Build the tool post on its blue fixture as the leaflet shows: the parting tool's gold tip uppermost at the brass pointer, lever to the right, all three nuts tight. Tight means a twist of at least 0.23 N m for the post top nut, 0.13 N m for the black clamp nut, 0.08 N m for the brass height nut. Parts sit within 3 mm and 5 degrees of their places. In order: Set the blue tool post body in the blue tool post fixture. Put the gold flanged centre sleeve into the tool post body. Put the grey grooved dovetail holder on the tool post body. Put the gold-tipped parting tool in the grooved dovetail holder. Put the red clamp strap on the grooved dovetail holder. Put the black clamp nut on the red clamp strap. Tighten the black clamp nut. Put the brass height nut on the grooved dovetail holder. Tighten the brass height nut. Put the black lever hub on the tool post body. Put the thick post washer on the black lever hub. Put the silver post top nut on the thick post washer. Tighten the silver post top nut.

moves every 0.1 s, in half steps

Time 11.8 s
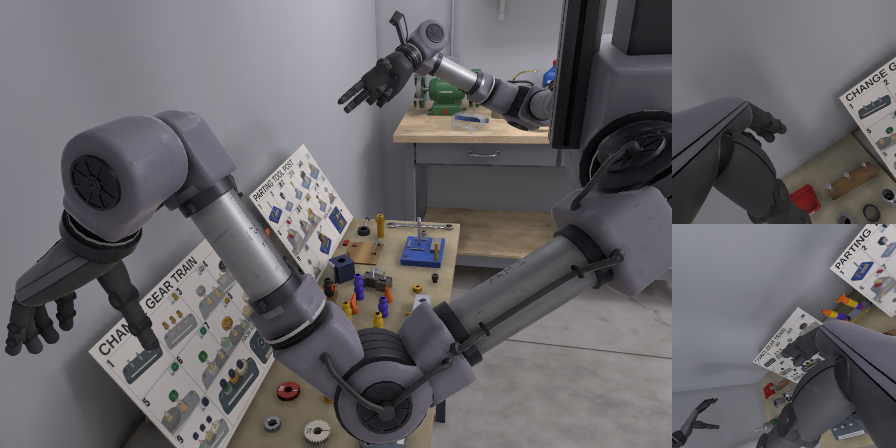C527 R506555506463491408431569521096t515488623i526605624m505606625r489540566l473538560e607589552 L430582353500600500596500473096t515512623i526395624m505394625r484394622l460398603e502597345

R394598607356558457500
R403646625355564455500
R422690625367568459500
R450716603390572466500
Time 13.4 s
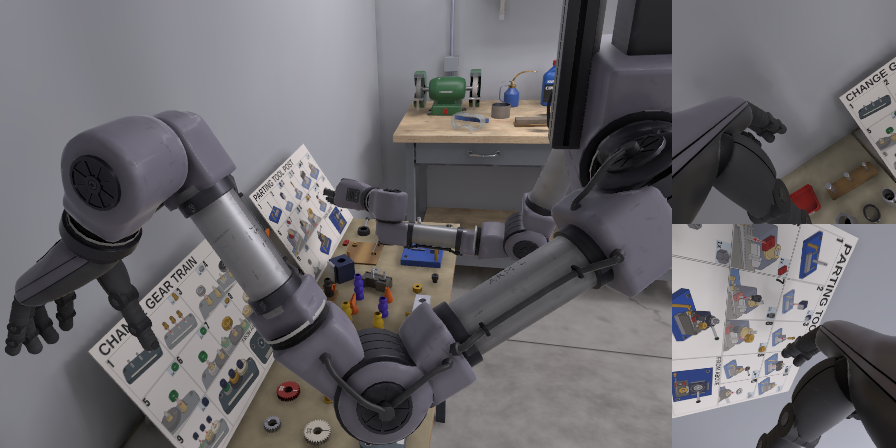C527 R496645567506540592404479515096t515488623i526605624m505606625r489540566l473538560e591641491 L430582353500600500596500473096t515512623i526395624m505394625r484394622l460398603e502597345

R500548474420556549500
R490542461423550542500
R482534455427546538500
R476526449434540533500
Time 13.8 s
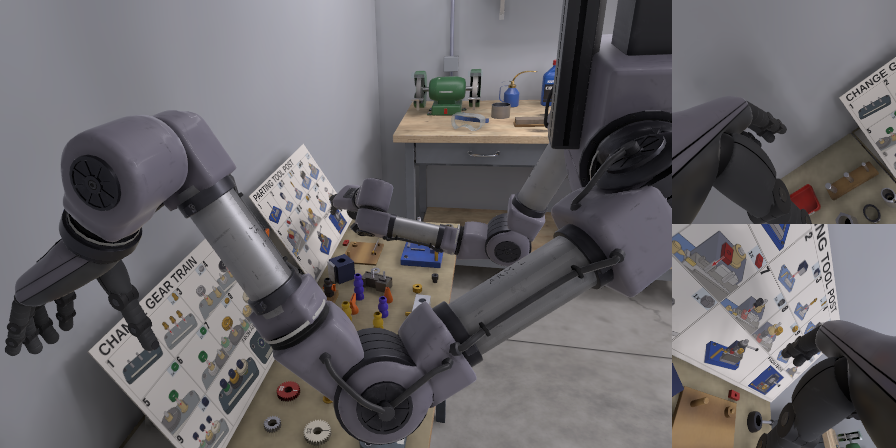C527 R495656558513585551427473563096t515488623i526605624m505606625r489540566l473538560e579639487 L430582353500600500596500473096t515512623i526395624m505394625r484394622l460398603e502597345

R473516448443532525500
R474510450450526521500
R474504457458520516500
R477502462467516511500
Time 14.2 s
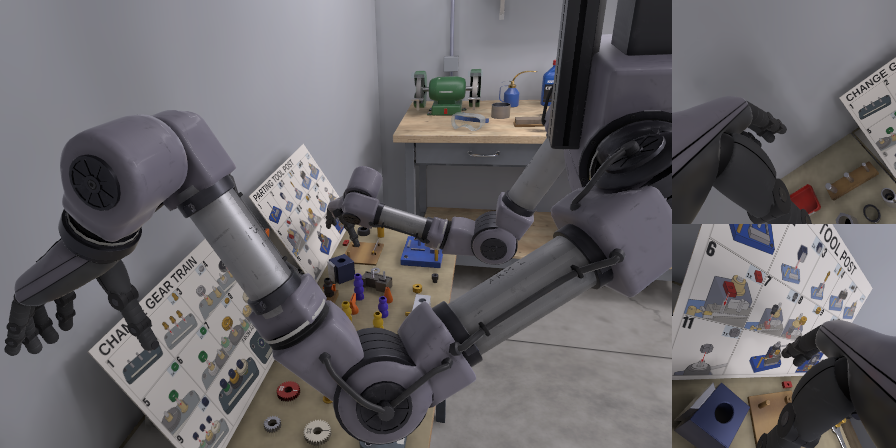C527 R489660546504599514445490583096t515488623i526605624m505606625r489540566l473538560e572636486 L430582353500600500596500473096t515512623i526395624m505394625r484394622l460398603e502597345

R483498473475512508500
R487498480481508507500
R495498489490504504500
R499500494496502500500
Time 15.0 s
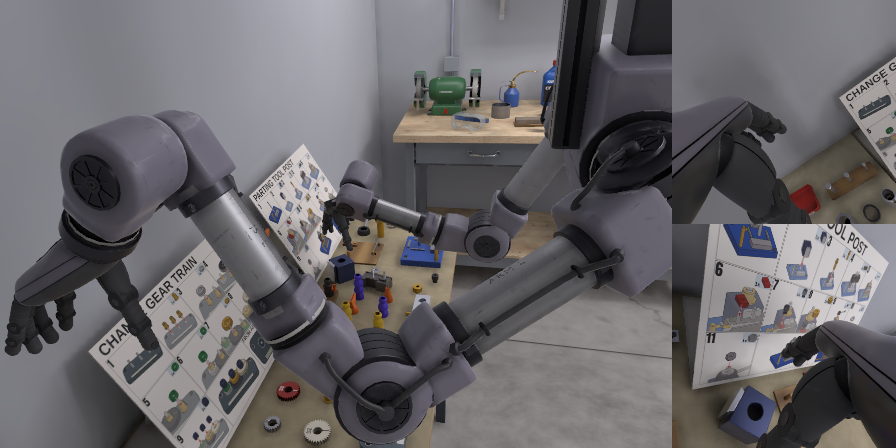C527 R487660540500600500451500587096t515488623i526605624m505606625r489540566l473538560e569635486 L430582353500600500596500473096t515512623i526395624m505394625r484394622l460398603e502597345

R500524500t500504501i500496501m500495500
R501538497t500508501i499493501m500492500
R501546497t500510501i499491501m500490500
R501550497t500511500i499490500m500489500
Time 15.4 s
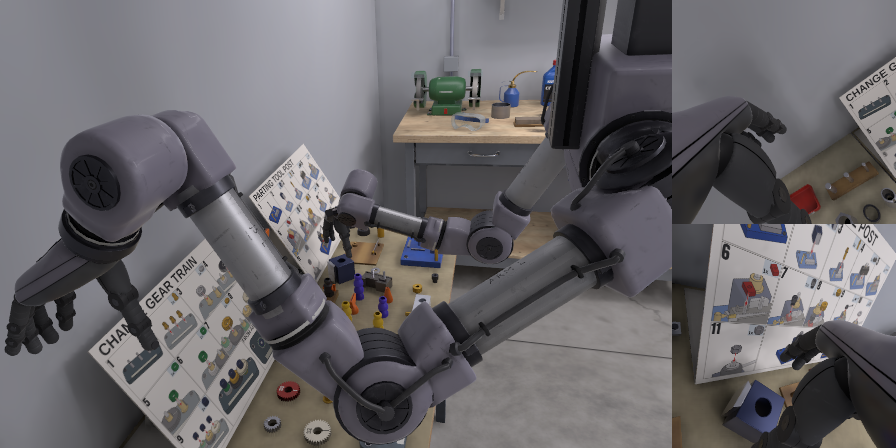C527 R487667540500600500451500587087t515496624i525598626m505598625r489540566l473538560e571636485 L430582353500600500596500473096t515512623i526395624m505394625r484394622l460398603e502597345

R500550500t500502500i500496500m500499500
R500544500t500511501i500496500m500495500r500500499l500500499
R500540500t500503500i500499500m500498500r500501500l500499500
R502532499t500504500i500496500m500495500r500500501l500499500
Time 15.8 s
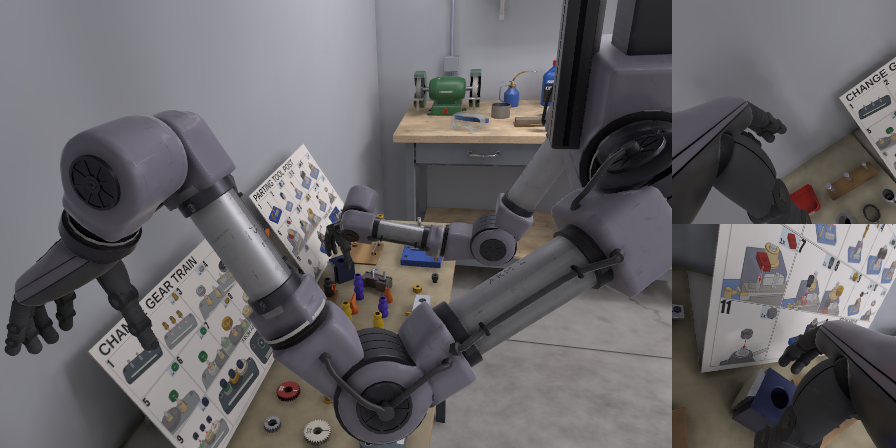C527 R487676540500600500451500587071t515506625i525591626m505592625r489540566l473537559e572637484 L430582353500600500596500473096t515512623i526395624m505394625r484394622l460398603e502597345

R502524499t500505500m500496500r500499500l500501500
Rt501519499i499491500m500490499r500500497l500501498
Rt500499500i500499500m500499500r500500499l500501500
R498500501r500500501l500500501
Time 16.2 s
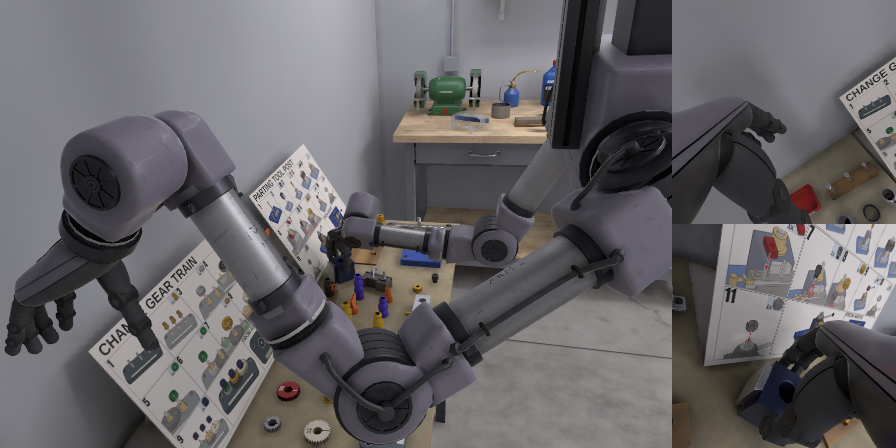C527 R487679540500600500451500587054t516516625i524585626m505584625r489540564l473538558e573637484 L430582353500600500596500473096t515512623i526395624m505394625r484394622l460398603e502597345

R498500501500498500500t499489500r500500502
hold
hold
Rt500501500i500499500m500498500
Rt500505500i500496500m500495500
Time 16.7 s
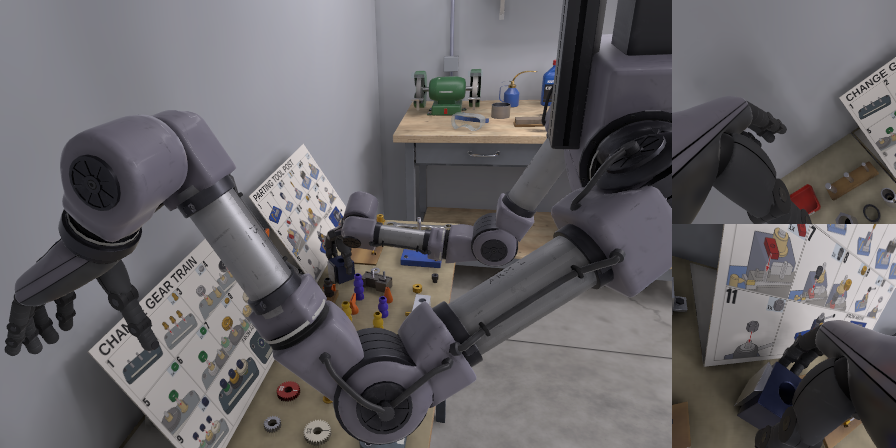C527 R487679540500600500450500587067t515506625i524587626m505587625r489540566l473538560e573637484 L430582353500600500596500473096t515512623i526395624m505394625r484394622l460398603e502597345

Rt500508500i499493500m500491500
Rt500510500i499490500m500490500
Rt500510500i499489500m500489500
Rt500509500i500499500m500500499
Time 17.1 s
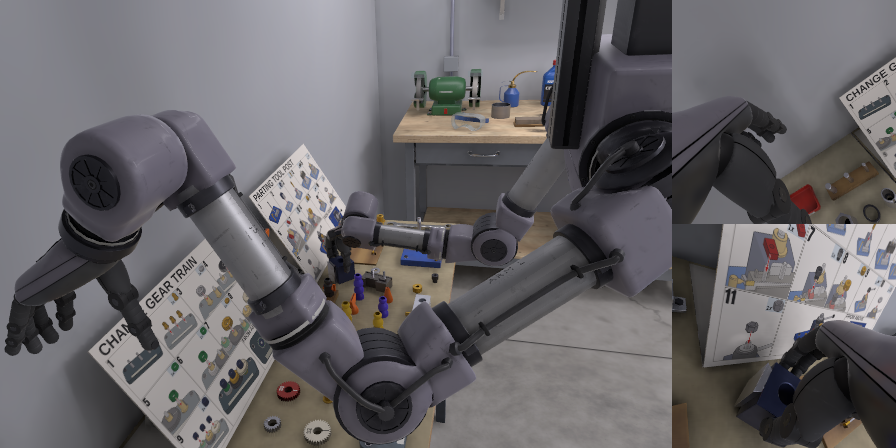C527 R486679540500600500450500587049t515515625i523579626m505579626r489540566l473538560e573637484 L430582353500600500596500473096t515512623i526395624m505394625r484394622l460398603e502597345

Rt500506499i500497499m500496499r500500499l500500499
Rt502520496i499490498m500489497r500500497l500500497
Rt503532491i499481497m500481495
Rt503532491i499481497r500500497l500500498
Rt503535489i498478496m500478494r500500497l500500498
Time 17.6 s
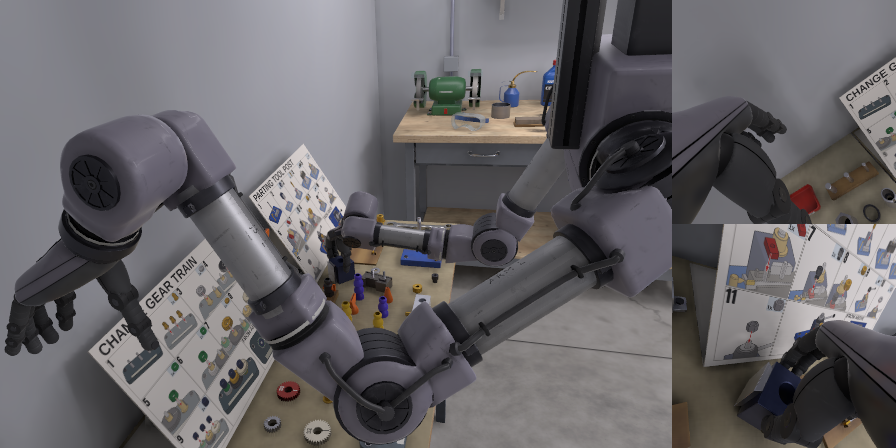C527 R487679540500600500450500587046t515517624i523578625m505578625r489540563l473538557e573637484 L430582353500600500596500473096t515512623i526395624m505394625r484394622l460398603e502597345

R502500499l500500498
Rm500479494r500500497l500500498
Rt503533490i498480496m500480494l500500498
Rt503531491i499482496m500482494r500501497l500501498
R502498499t502527493i499483497m500483495l500501498
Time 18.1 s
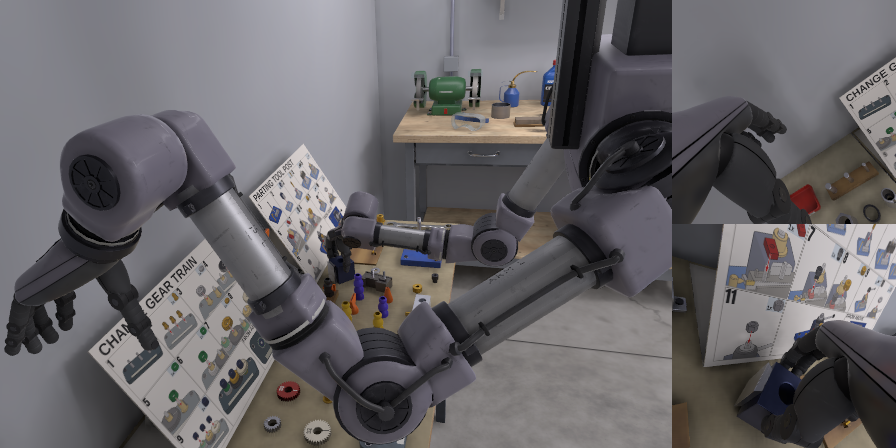C527 R487679540500600500450500587046t515517624i523578626m505578625r489540559l473538554e573637484 L430582353500600500596500473096t515512623i526395624m505394625r484394622l460398603e502597345

R502486499t502526494i499484497m500484496r500501498l500501498
R503472501500498500500t502525494i499485497r500501498l500501498
R506454506501488502500m500485496
R511438514501476502500t502525495i499487498m500486496r500501499l500501499
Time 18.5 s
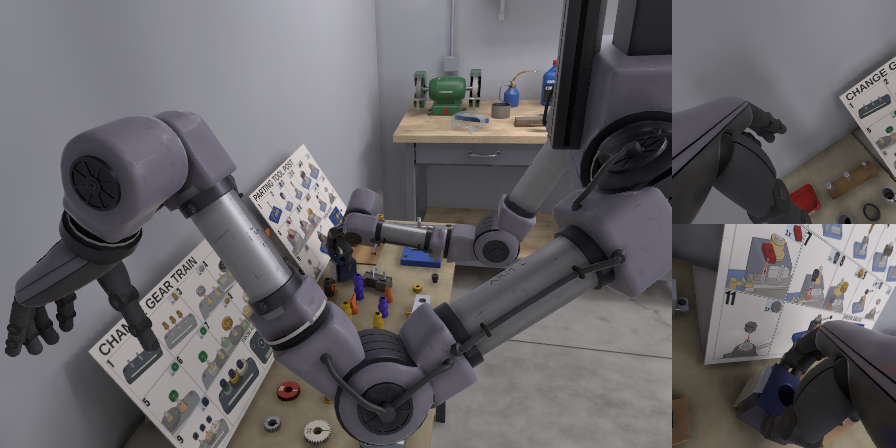C527 R488676540500600500448500585046t515516624i523577625m505577626r488542556l472540551e574637485 L430582353500600500596500473096t515512623i526395624m505394625r484394622l460398603e502597345

R523430519500462500500t502524495
R533434520502452499500m500487496r500501500
R542440523500446500500i499488498
R546450526500446500500
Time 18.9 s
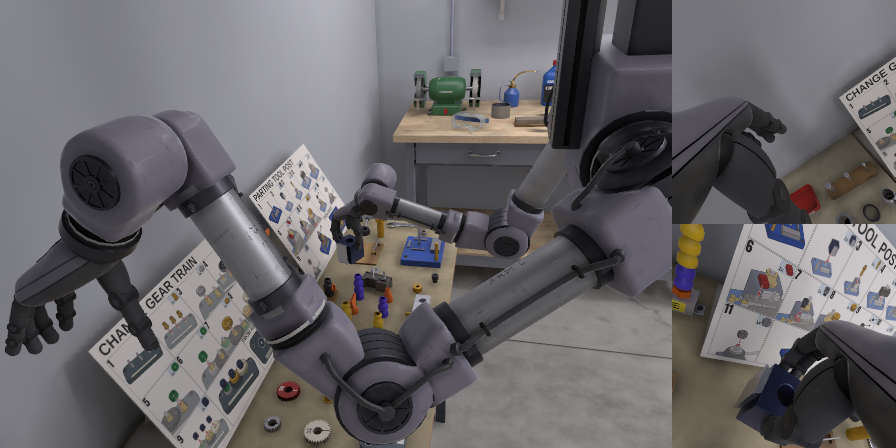C527 R494664543500600500424500565047t515515625i523577626m505577626r488543556l472540551e584638495 L430582353500600500596500473096t515512623i526395624m505394625r484394622l460398603e502597345

R548454529500442500500t503526494i499487498m500487496
R548458529500442500500
R550462528500444500500
R553464529498442501500t502527494m500486496
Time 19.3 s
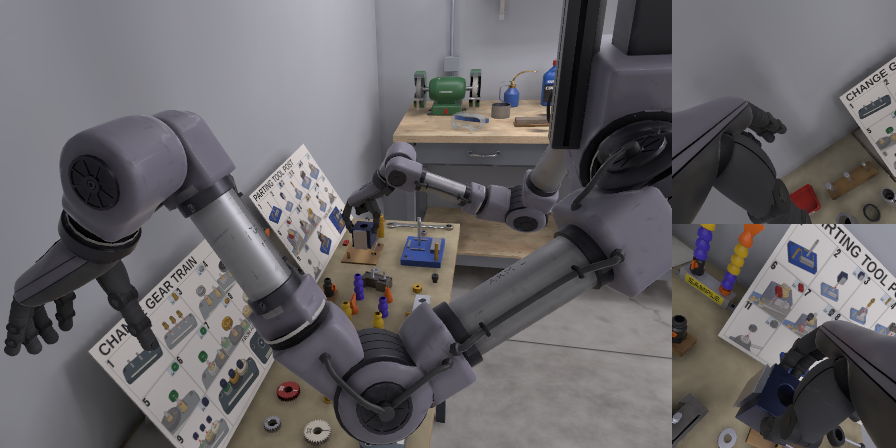C527 R505657549500600501404500528046t515516625i523577626m505577626r488543556l472540551e601632516 L430582353500600500596500473096t515512623i526395624m505394625r484394622l460398603e502597345

R553468529497444499500
R553470529497444499500
R553472529498444501500
R554474530498444501500
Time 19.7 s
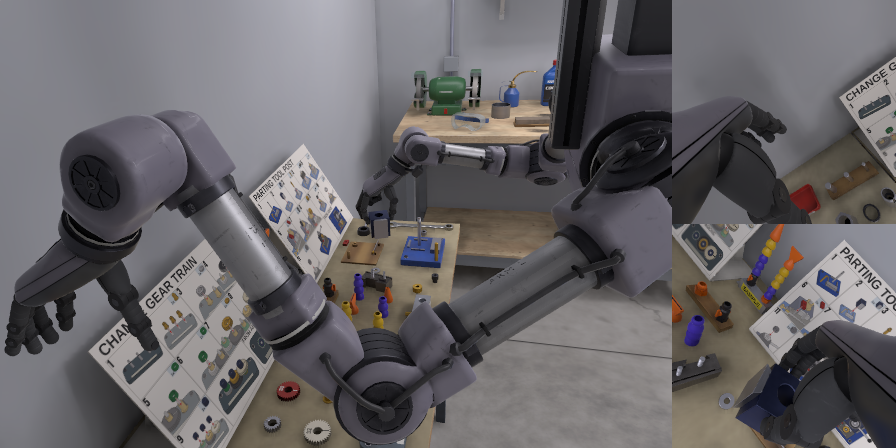C527 R516652554500600501401500487046t515516625i523577626m505577626r488543556l472540551e618612538 L430582353500600500596500473096t515512623i526395624m505394625r484394622l460398603e502597345

R552476531499444498500
R552478531499444498500
R552480531498444501500
R552480531498446501500
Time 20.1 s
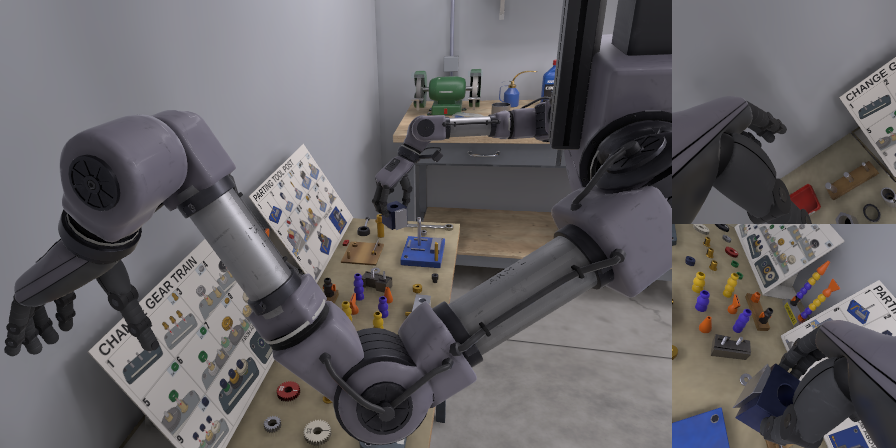C527 R527650559500600501414500449046t515516625i523577626m505577626r488543556l472540551e624592549 L430582353500600500596500473096t515512623i526395624m505394625r484394622l460398603e502597345

R552482531499444498500
R551484530499442498500
R548488529497444499500
R547492527499446498500
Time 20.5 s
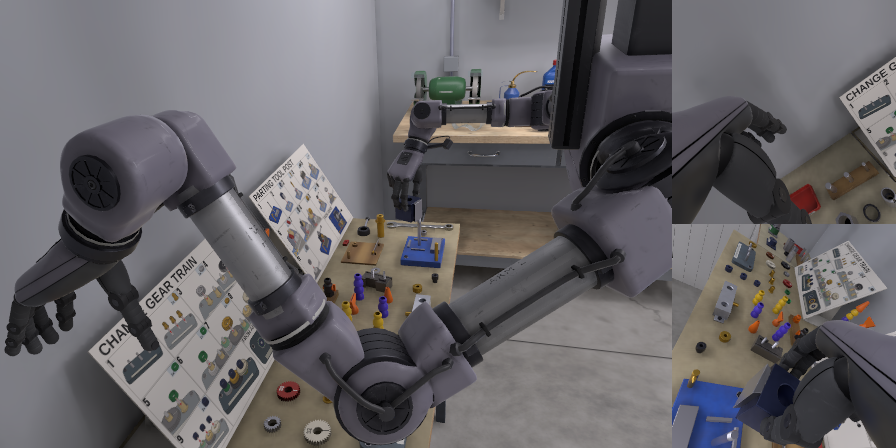C527 R538648565499600500441500419046t515516625i523577626m505577626r488543556l472540551e621588551 L430582353500600500596500473096t515512623i526395624m505394625r484394622l460398603e502597345

R540496523499450498500
R530498519499458498500
R520504514499468498500
R513506511502480499500
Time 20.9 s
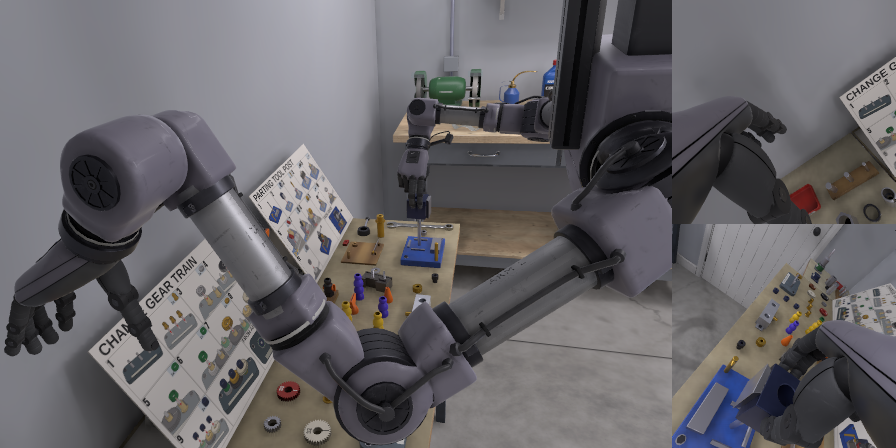C527 R545649568499600500469499405046t515516625i523577626m505577626r488543556l472540551e616594550 L430582353500600500596500473096t515512623i526395624m505394625r484394622l460398603e502597345

R509502506502490499500
hold
hold
hold
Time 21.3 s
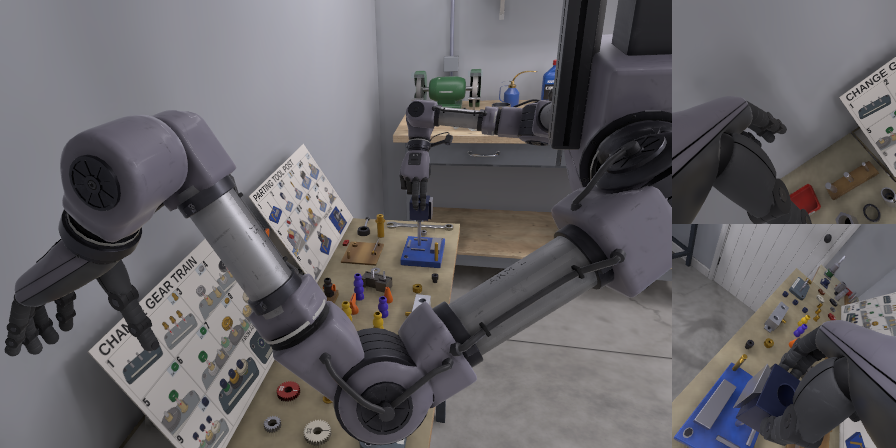C527 R546650568500600500473500404046t515516625i523577626m505577626r488543556l472540551e615595549 L430582353500600500596500473096t515512623i526395624m505394625r484394622l460398603e502597345

hold
hold
R498492504
hold
R498492504
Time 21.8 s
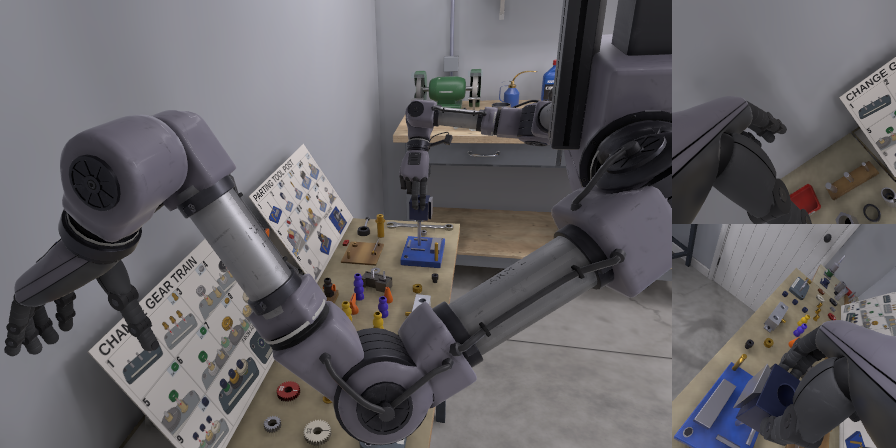C527 R546650569500600500473500404046t515516625i523577626m505577626r488543556l472540551e615595549 L430582353500600500596500473096t515512623i526395624m505394625r484394622l460398603e502597345

hold
hold
hold
R497504502
R495516503499498498500
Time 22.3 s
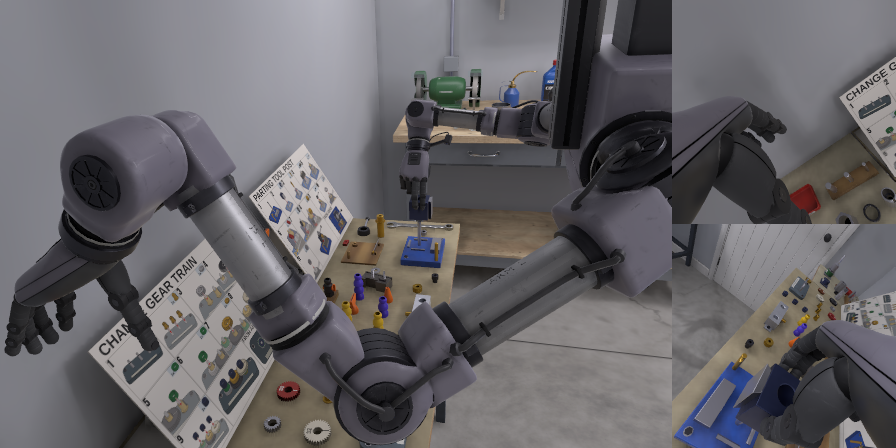C527 R545651569500600500473500404046t515516625i523577626m505577626r488543556l472540551e615596549 L430582353500600500596500473096t515512623i526395624m505394625r484394622l460398603e502597345

R496532500
R498540501500500500500
R499550503
R499552503
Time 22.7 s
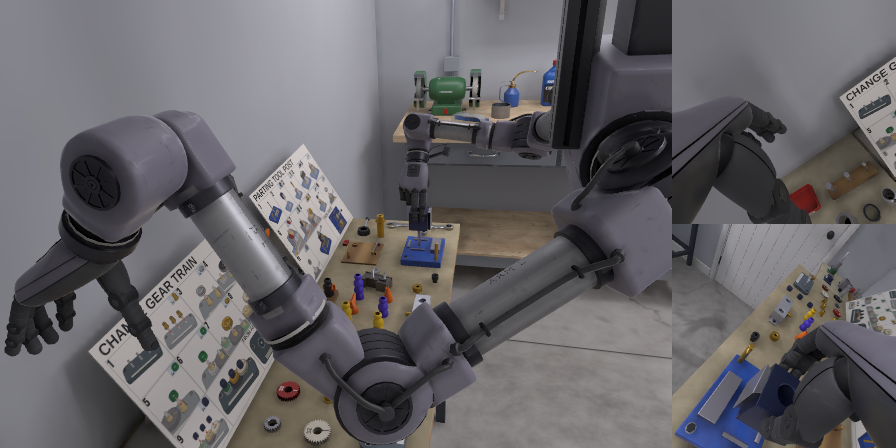C527 R545660569501600499473500404046t515516625i523577626m505577626r488543556l472540551e611603545 L430582353500600500596500473096t515512623i526395624m505394625r484394622l460398603e502597345

R498546501t503526495
R498538501
R499526503
R499516503
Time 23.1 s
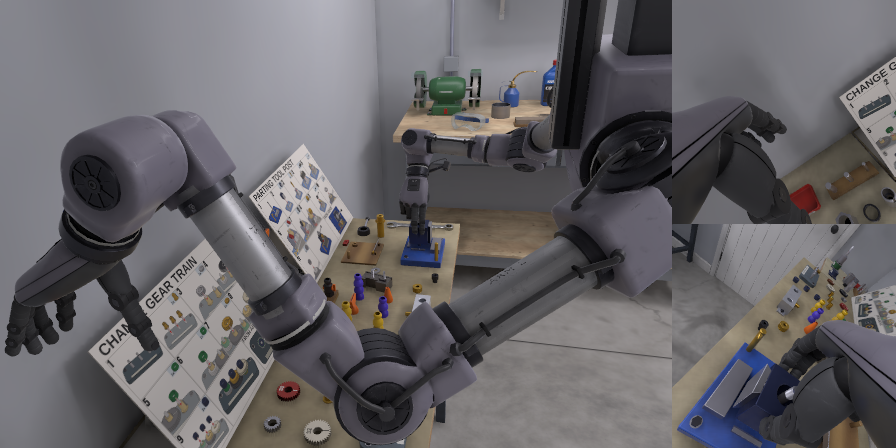C527 R545670569500600499473500404046t515515625i523577626m505577626r488543556l472540551e607609542 L430582353500600500596500473096t515512623i526395624m505394625r484394622l460398603e502597345

R499504503
hold
hold
hold
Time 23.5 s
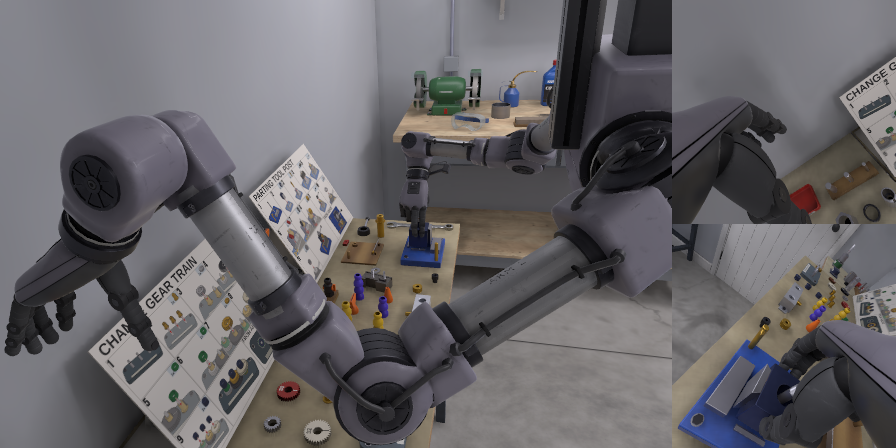C527 R545671569500600500473500404046t515515625i523577626m505577626r488543556l472540551e606610541 L430582353500600500596500473096t515512623i526395624m505394625r484394622l460398603e502597345

hold
R499494503500498500500
R498494504
R498498504
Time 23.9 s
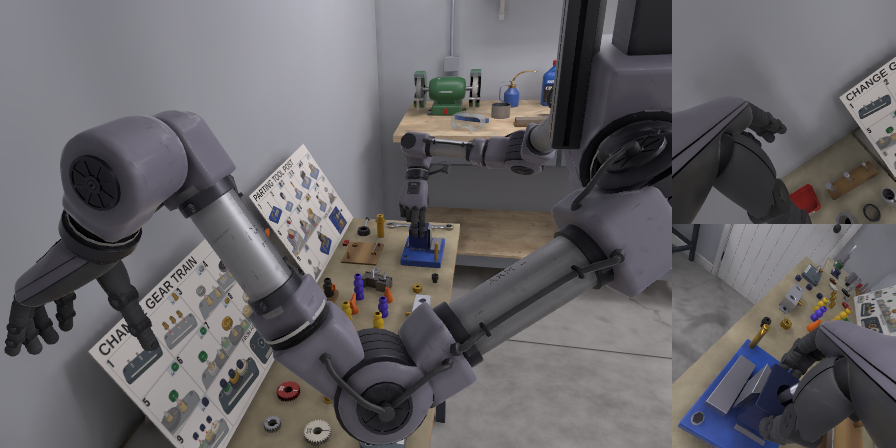C527 R545672569500600500474500403046t515515625i523577626m505577626r488543556l472540551e606610541 L430582353500600500596500473096t515512623i526395624m505394625r484394622l460398603e502597345

R499500503
R501502502
R498500501t501526494m500487496
R497500502
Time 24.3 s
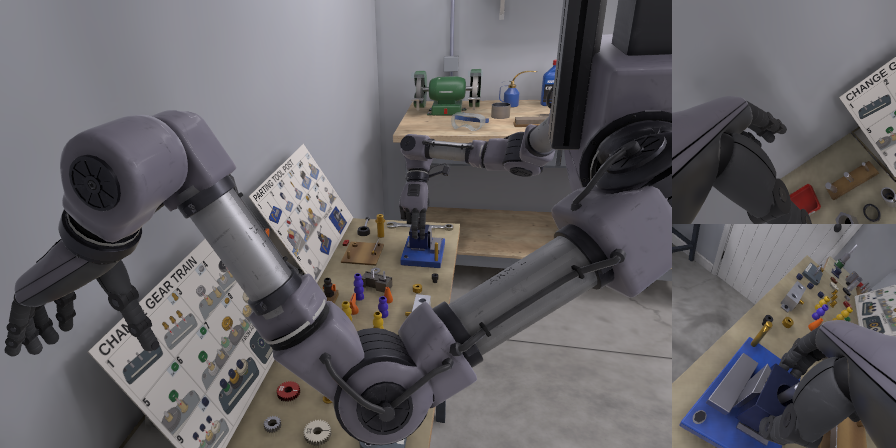C527 R545674569500600499474500403046t515515625i523577626m505577626r488543556l472540551e605611540 L430582353500600500596500473096t515512623i526395624m505394625r484394622l460398603e502597345

R498500504
R499498503
hold
hold
R498492501
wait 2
R499494503
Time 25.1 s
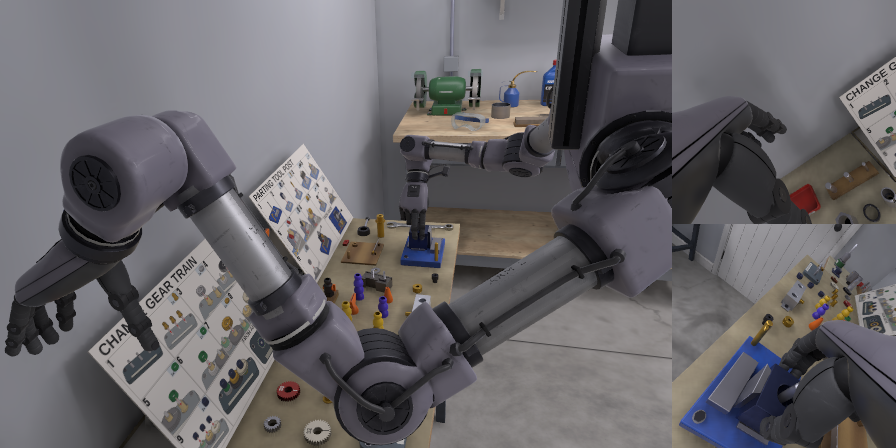C527 R545674569501600500474500403046t515516625i523577626m505577626r488543556l472540551e605611540 L430582353500600500596500473096t515512623i526395624m505394625r484394622l460398603e502597345

R499500503t501516498i500492499m500492498
R499502503t500503500i500499500m500498500
Rt500499500i500501500m500501500
hold
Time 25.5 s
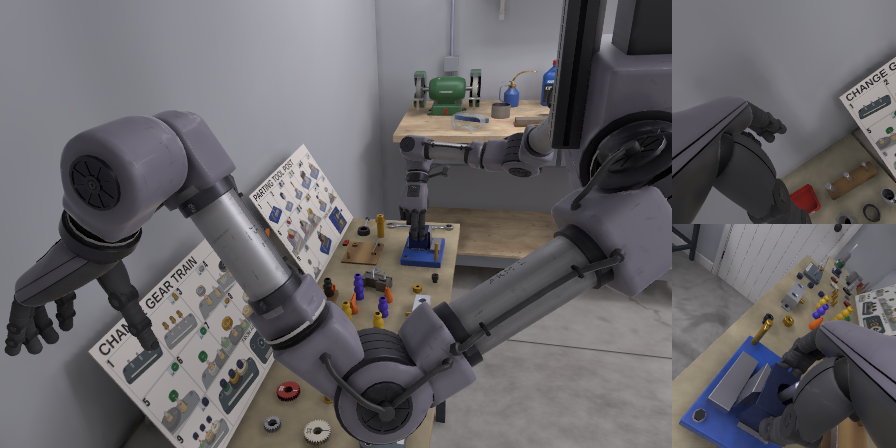C527 R545674569500600500474500403050t515514625i523579626m505579626r488543556l472540551e604611540 L430582353500600500596500473096t515512623i526395624m505394625r484394622l460398603e502597345

R498502501t500499500
Rt500499500i500501500m500500499
R500498500t500496500i500503500m500503500
R500490500t500493500i501507500m500507500r500498504l500499503
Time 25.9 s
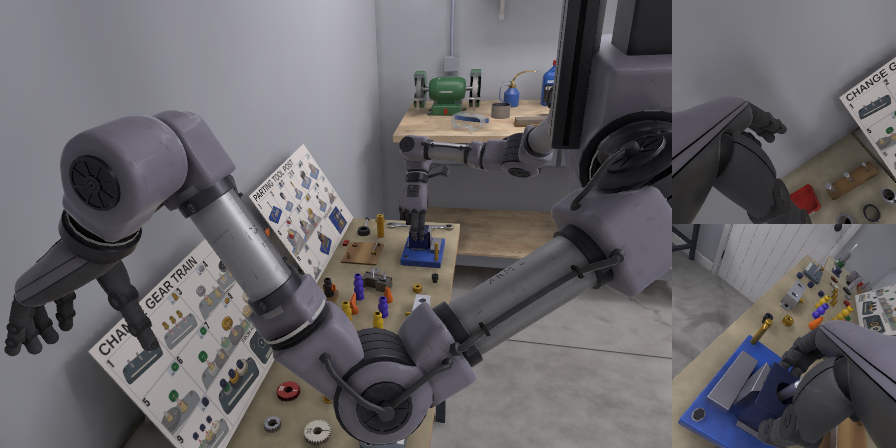C527 R545674569500600500474500403053t515513625i524580626m505580626r488543556l472540551e604611540 L430582353500600500596500473096t515512623i526395624m505394625r484394622l460398603e502597345

R500482500t500494500m500507500r500497506l501498505
R500474500t500497500i500503500m500503500r500497507l501498506
R500464500500498500500r500499506l500499505
R502454499t500501500
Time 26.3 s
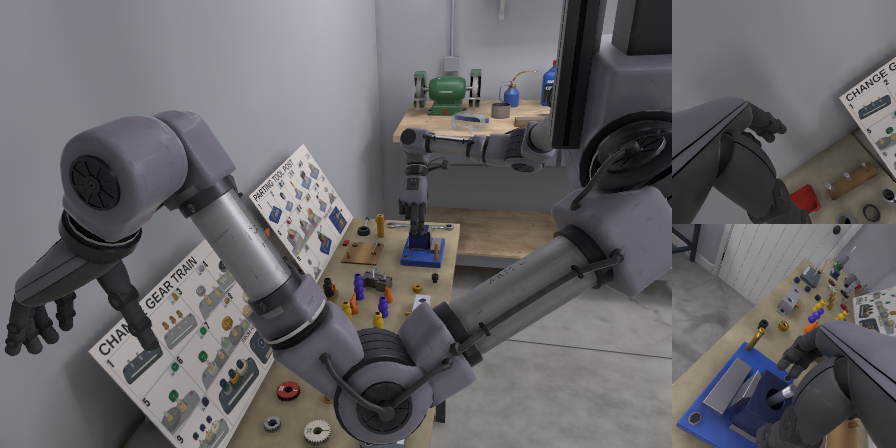C527 R545667569500600500475500403063t515507625i524586626m505586626r489540564l473538558e606609542 L430582353500600500596500473096t515512623i526395624m505394625r484394622l460398603e502597345

R503452501500500500500l500500502
R501458502
R500466500r500500501
hold
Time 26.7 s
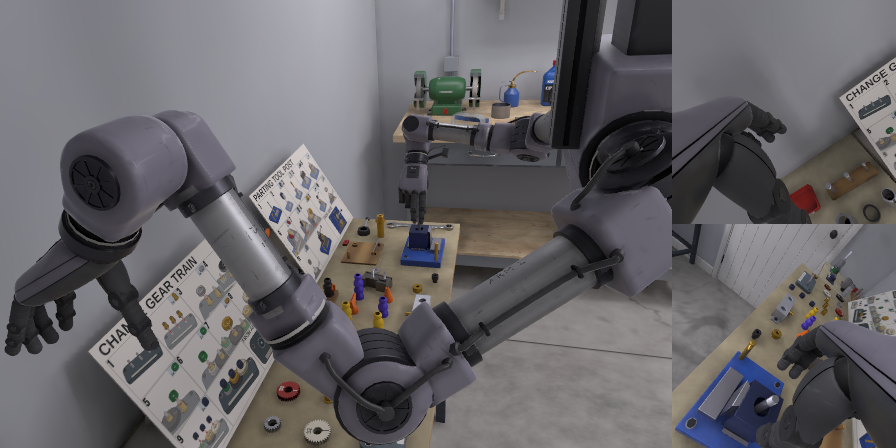C527 R545659569500600500475500403063t515508625i524586626m505585626r489540566l473538559e610604545 L430582353500600500596500473096t515512623i526395624m505394625r484394622l460398603e502597345

hold
hold
hold
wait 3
R502500499
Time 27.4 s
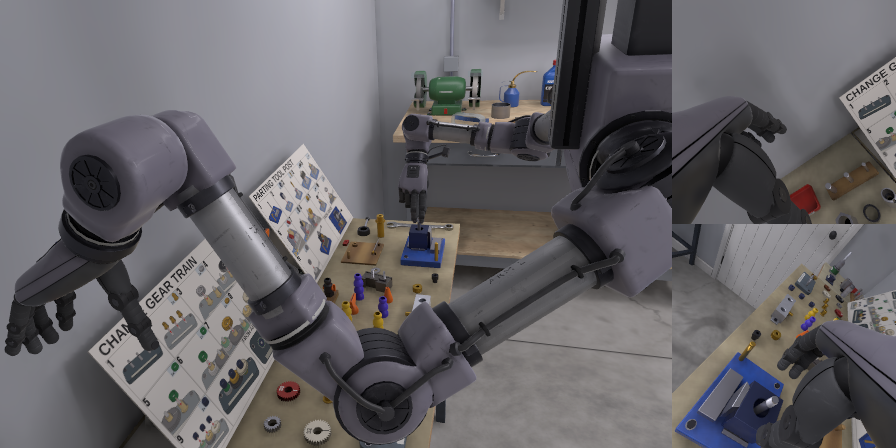C527 R545659569500600500475500403063t515508625i524586626m505585626r489540566l473538559e610603545 L430582353500600500596500473096t515512623i526395624m505394625r484394622l460398603e502597345

hold
hold
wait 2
Rt500497500i500504500m500490496
Rt500490500i501511501m500476485
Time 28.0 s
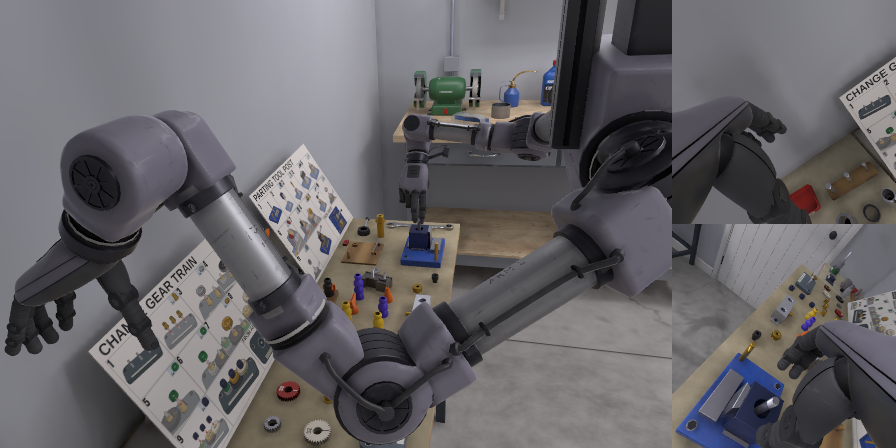C527 R545659569500600500475500403062t515508625i524587626m505583625r489540566l473538559e611603545 L430582353500600500596500473096t515512623i526395624m505394625r484394622l460398603e502597345

Rt500483499i502516499m500462464
Rt500483498i501514498m500471458
Rm500485470
hold
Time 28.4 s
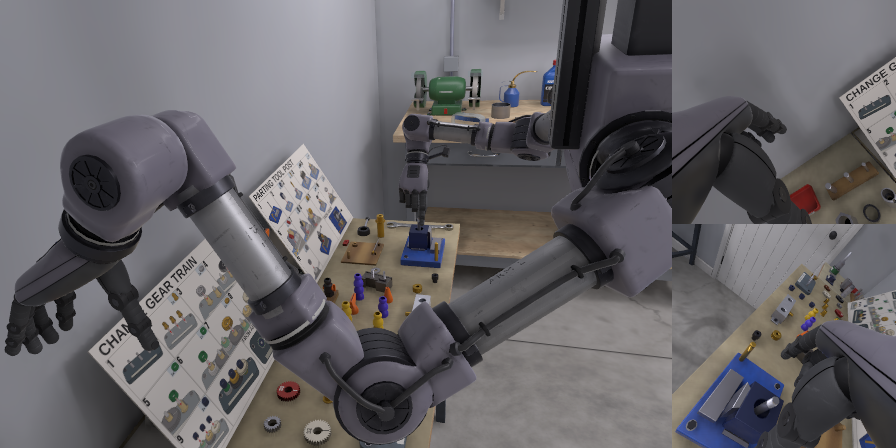C527 R545659569500600500475500403071t515489623i526605625m505545581r489540566l473538559e611603545 L430582353500600500596500473096t515512623i526395624m505394625r484394622l460398603e502597345

Rm500499494
Rm500500495
R498496501501504502500t500502501i499494501m500500497
R495488503501512506500t500506501i499490501
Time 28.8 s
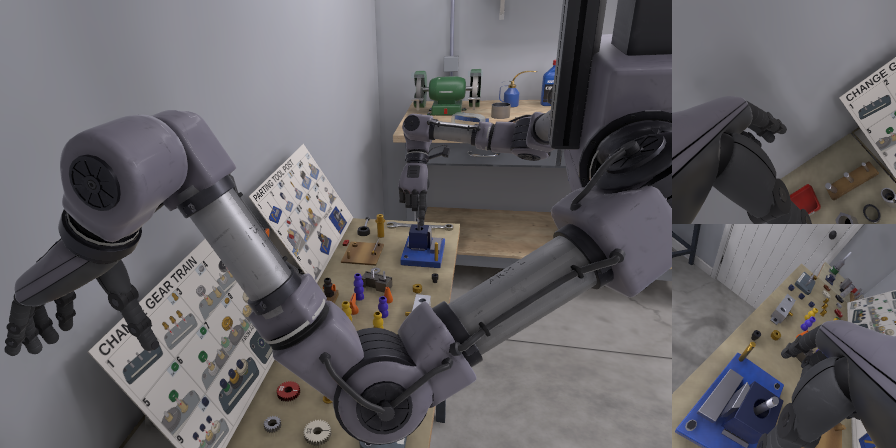C527 R545659569500600500475500403072t515488623i526605625m505544575r489540566l473538559e611603546 L430582353500600500596500473096t515512623i526395624m505394625r484394622l460398603e502597345

R490482511502522511500t500509502i499489501
R485482518503538517500t500511501i499490500
R478484525505550520500t500511500i499490500
R472488531507558519500i499490500
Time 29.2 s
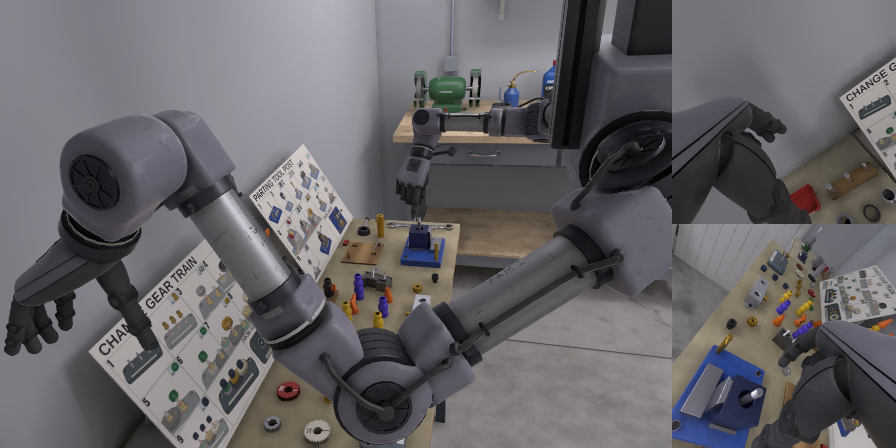C527 R542656573491599504451499413050t515501626i524589626m505544575r489540566l473538559e621592550 L430582353500600500596500473096t515512623i526395624m505394625r484394622l460398603e502597345

R464492534509560518500t500505499i499490500
R461496533510562517500t500506500i499489500
R461500536513562518500t500509500i499489500
R463504535515560517500t500511500i500495500
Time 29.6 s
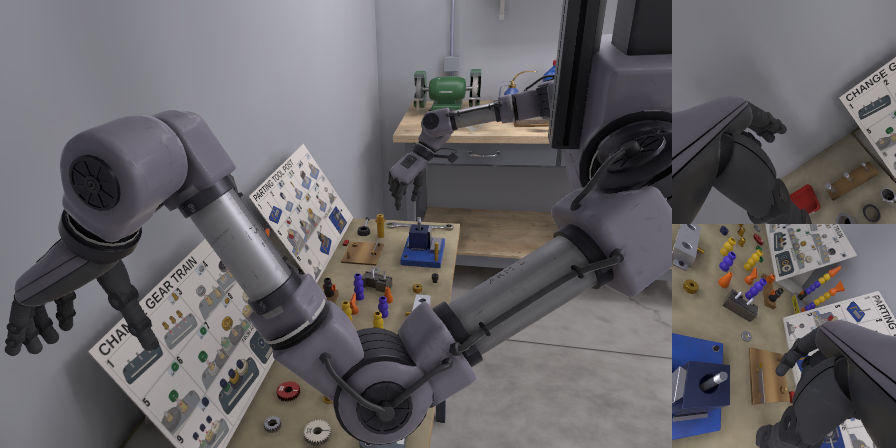C527 R534655580484597517419497441036t515509625i523575626m505544575r489540566l473538559e627580553 L430582353500600500596500473096t515512623i526395624m505394625r484394622l460398603e502597345

R463506532517556516500t500509500i500495500
R465506526518550515500t500509500
R465506524520548514500t500498500
R467508523526546512500t500506499i499491498m500500498r500500499l500500499
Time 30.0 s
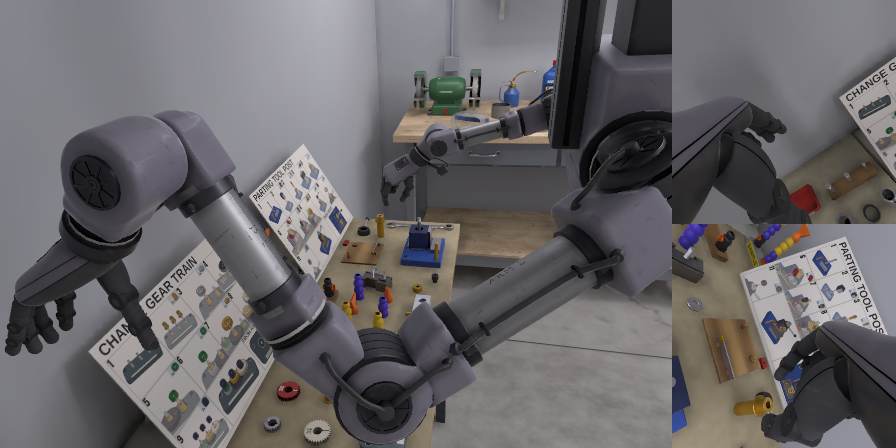C527 R527656587485593534404494474024t515518625i523571626m505544575r489540566l473538559e630591548 L430582353500600500596500473096t515512623i526395624m505394625r484394622l460398603e502597345

R468510524531548512500t500501500i500499500m500500499r500501500l500500501
R469514522537548510500t500505500m500500501r500501500l500500501
R469520522540550508500t500504500i500499500m500500501l500500501
R470522516543548504500t500502500i500502500r500499500
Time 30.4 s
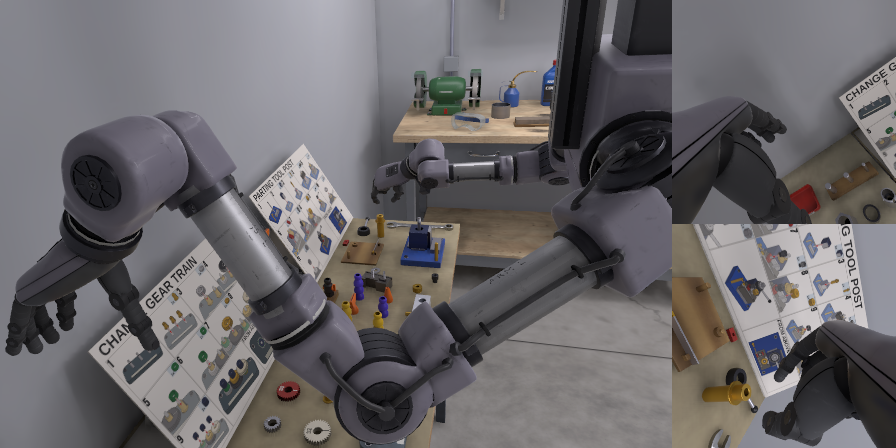C527 R521658593495581558401490506019t515522624i522568626m505544574r489541566l473538560e621619532 L430582353500600500596500473096t515512623i526395624m505394625r484394622l460398603e502597345

R475522513539542502500t500501500r500499500
R482522509532532499500
R487522506524522497500
R492518502517512497500
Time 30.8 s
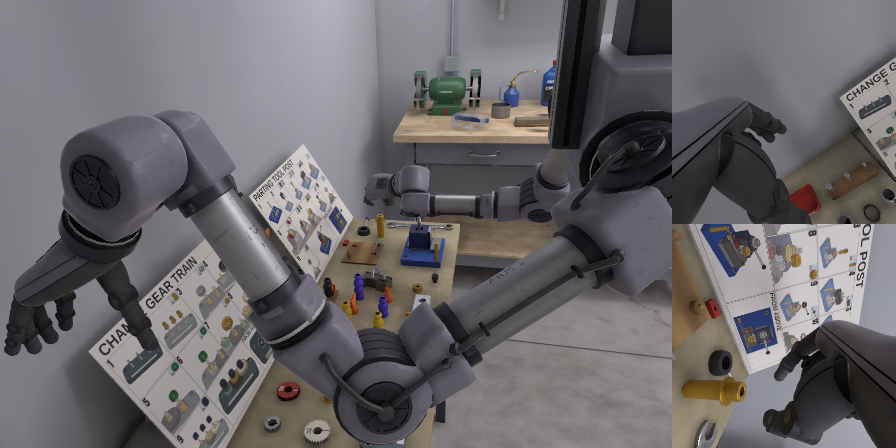C527 R518662596511567573404486526019t515523624i523570625m505544574r489540566l473538560e607632517 L430582353500600500596500473096t515512623i526395624m505394625r484394622l460398603e502597345

R496510500509506499500
R500504500
hold
hold
